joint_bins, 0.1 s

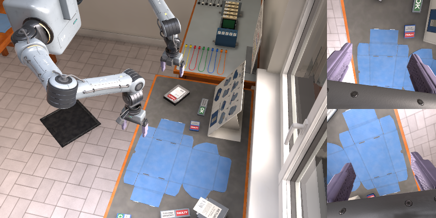R joints 95 47 -113 102 -74 -2 66, 467 -294 1136, -1 -7 -100, -98 20 0, 94. L joints 93 17 -112 76 -73 5 48, 553 135 1135, 1 7 -100, 98 -20 0, 94. Torso joints 664. Base. Camera 802 -1170 2310, -15 65 -74, 97 22 0

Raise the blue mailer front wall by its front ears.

128 129 128 128 128 128 128 255 128 128 128 128 128 128 128 255 128 126 124 129
